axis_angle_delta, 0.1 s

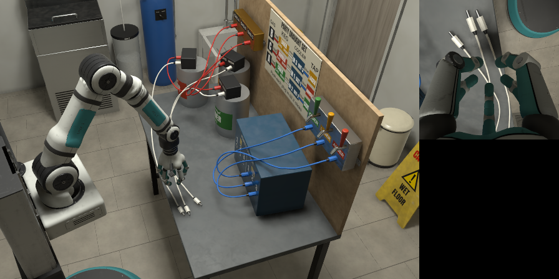R 489 23 131, 1 -6 -100, -15 99 -6, 42, tips 0 -29 147, 28 -9 147, 17 24 147, -17 23 147, -28 -9 146. Base. Camera -29 -1065 1452, 39 62 -68, 85 -53 0

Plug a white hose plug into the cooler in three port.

position: 0.0 0.1 0.0; rotation: -0.98 -0.19 0.00 0.1; gripper: 4.3; thumb: 0.0 0.0 0.0; index: 0.0 0.0 0.0; middle: 0.0 0.0 0.0; ring: 0.0 0.0 0.0; little: -0.1 0.0 0.0
base: -0.7 -2.8 0.0
